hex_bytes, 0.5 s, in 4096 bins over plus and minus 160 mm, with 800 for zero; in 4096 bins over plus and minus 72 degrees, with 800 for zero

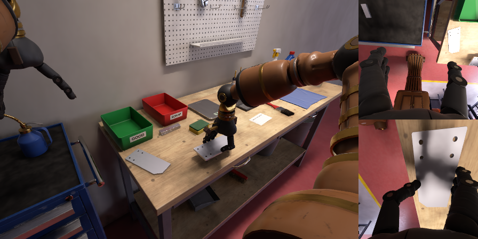R 175 485 573, 2 100 -4, -55 4 83, 68, tips 0 -4 139, 23 82 143, 0 82 143, -23 82 143. L -354 196 414, 0 100 0, 81 0 59, 126, tips 0 76 145, 23 -74 147, 0 -74 147, -23 -74 147. Camera 545, 0 52 86, 100 0 0

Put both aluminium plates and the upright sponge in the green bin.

7CE6F176278E84E99D9418008008008008008008008008008008008007FE7FC7FF800800800000800800800800800800800800800800800800
